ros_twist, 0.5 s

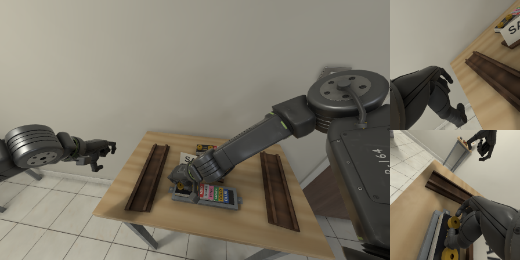R 379 46 41, 0 0 -100, 47 88 0, 17, tips 13 18 91, 14 60 92, 5 36 62, -8 34 55, -18 32 50. L 430 297 133, 1 0 -100, -99 17 -1, 33, tips 13 -8 91, 13 -70 93, 6 -37 62, -9 -34 56, -18 -32 49. Base. Camera 138 -1 507, 77 -2 -64, -2 -100 0

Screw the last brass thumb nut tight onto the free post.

right_twist: {linear: {x: -0.002, y: -0.001, z: -0.001}, angular: {x: 0.00, y: 0.00, z: 0.00}}
right_gripper: {position: 0.000}
right_thumb: {thumb_x: 0.001, thumb_y: 0.011, thumb_z: -0.003}
right_index: {index_x: 0.003, index_y: -0.014, index_z: -0.006}
right_middle: {middle_x: 0.002, middle_y: 0.000, middle_z: -0.006}
right_ring: {ring_x: 0.000, ring_y: 0.000, ring_z: -0.004}
right_little: {little_x: -0.001, little_y: 0.000, little_z: -0.003}
left_twist: {linear: {x: 0.000, y: 0.000, z: 0.000}, angular: {x: 0.00, y: 0.00, z: 0.00}}
left_gripper: {position: 0.033}
left_thumb: {thumb_x: 0.000, thumb_y: 0.000, thumb_z: 0.000}
left_index: {index_x: 0.000, index_y: 0.000, index_z: 0.000}
left_middle: {middle_x: 0.000, middle_y: 0.000, middle_z: 0.000}
left_ring: {ring_x: 0.000, ring_y: 0.000, ring_z: 0.000}
left_little: {little_x: 0.000, little_y: 0.000, little_z: 0.000}
cmd_vel: {linear: {x: 0.000, y: 0.000}, angular: {z: 0.000}}
